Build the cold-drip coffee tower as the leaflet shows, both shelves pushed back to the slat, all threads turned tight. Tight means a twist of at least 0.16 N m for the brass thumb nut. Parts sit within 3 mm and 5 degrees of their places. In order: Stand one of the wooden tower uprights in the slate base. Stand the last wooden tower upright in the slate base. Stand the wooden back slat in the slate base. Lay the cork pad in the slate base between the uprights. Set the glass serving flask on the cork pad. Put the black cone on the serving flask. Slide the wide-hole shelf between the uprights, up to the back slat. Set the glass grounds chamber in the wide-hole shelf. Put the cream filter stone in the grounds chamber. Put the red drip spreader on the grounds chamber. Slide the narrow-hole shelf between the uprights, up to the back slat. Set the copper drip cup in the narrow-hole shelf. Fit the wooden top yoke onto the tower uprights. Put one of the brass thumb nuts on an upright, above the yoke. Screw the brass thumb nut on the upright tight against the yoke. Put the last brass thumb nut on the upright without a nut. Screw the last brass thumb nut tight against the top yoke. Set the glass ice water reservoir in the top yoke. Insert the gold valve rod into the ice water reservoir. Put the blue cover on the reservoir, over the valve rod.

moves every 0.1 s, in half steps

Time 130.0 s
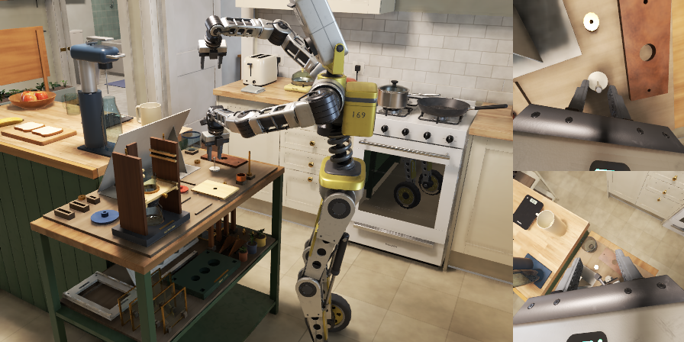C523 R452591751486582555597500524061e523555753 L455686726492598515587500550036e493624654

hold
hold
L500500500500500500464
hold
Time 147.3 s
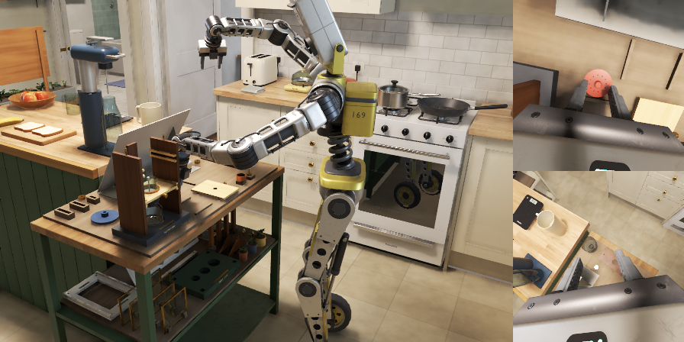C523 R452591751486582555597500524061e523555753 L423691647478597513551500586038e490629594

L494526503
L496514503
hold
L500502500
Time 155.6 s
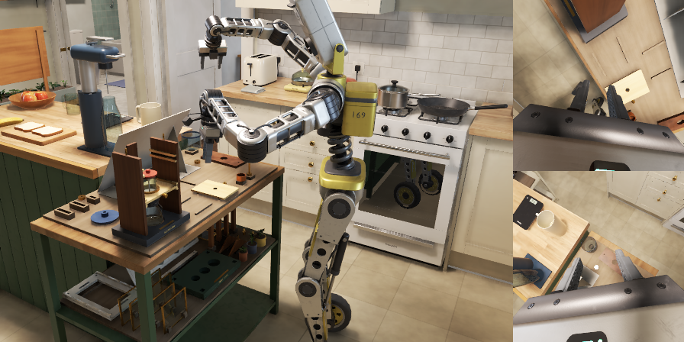C523 R452592751486582555597500524061e523555753 L457651631489599496472500596033e495616574

L528564619505450493500e455526588
L528564617505450493503e465540590
L528564617505448495500e474546597
L528564617507450495500e484546595
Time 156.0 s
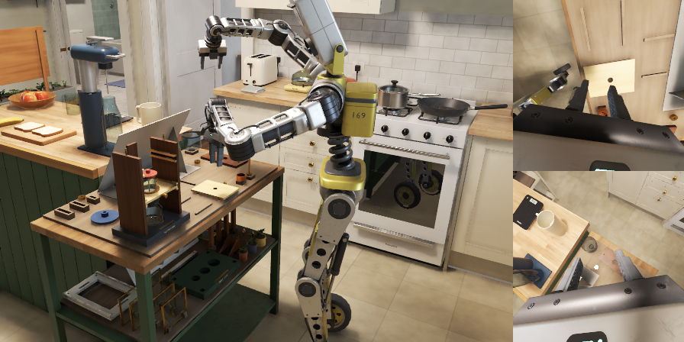C523 R452592751486582555597500524061e523556753 L463666659496600496435501576036e487623594

L525566612507454495500
L523566598506458497500
L517562572506468499500
L511556545504480499500
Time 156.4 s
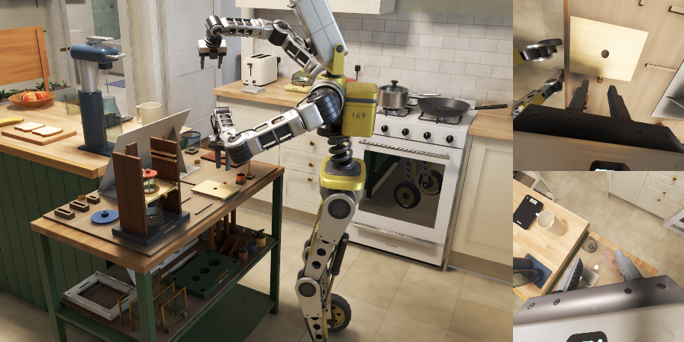C523 R452592751486582555597500524061e523556753 L468680680500600499416500553036e487632611

L503540520
L499526506
hold
hold
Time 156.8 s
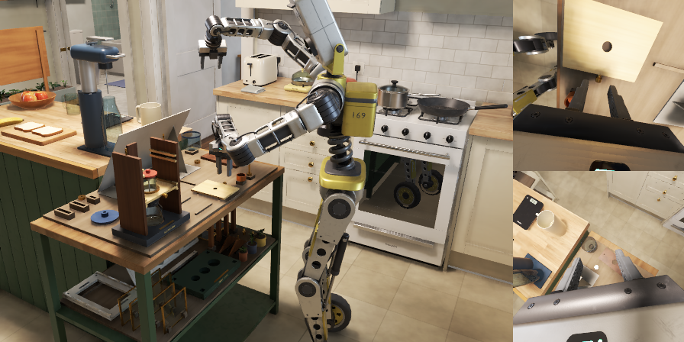C523 R452591751486582555597500524061e523556753 L469686683500600500414500550036e488635613

hold
hold
hold
L500506500
L500516502
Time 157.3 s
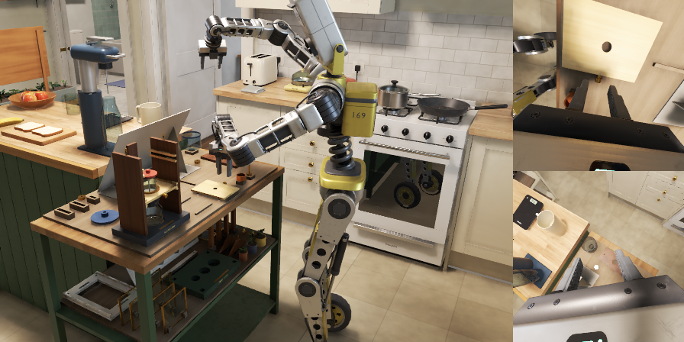C523 R452591751486582555597500524061e523556753 L469686683500600500414500550036e488635613

L502530502
L502538502
L500540502
L498536500
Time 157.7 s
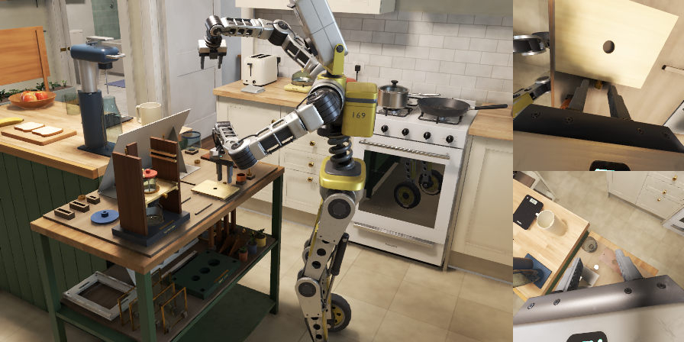C523 R452591751486582555597500524061e523556753 L469693683500600500414500551036e490638614

L498526498
L497518494
L497510494
L497504494
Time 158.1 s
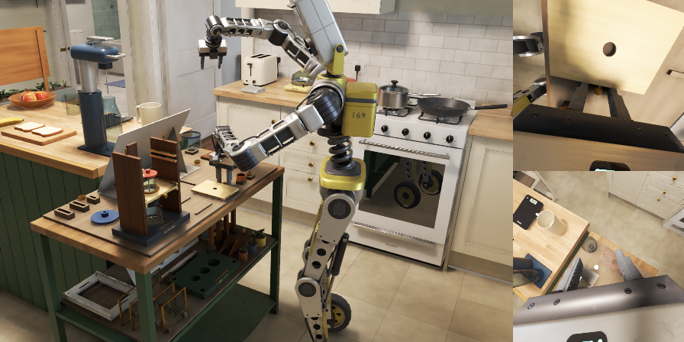C523 R452591751486582555597500524061e523556753 L468698682500600500414500551036e491639614

L497502496
hold
hold
hold
L500500500500500500464
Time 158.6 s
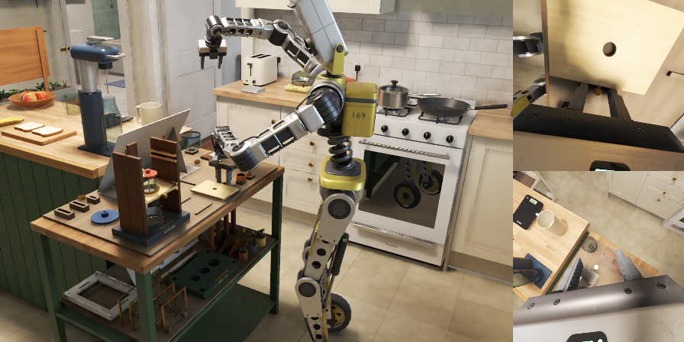C523 R452591751486582555597500524061e523556753 L468698682500600500414500551036e491639613

hold
hold
hold
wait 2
L500496500e495492497
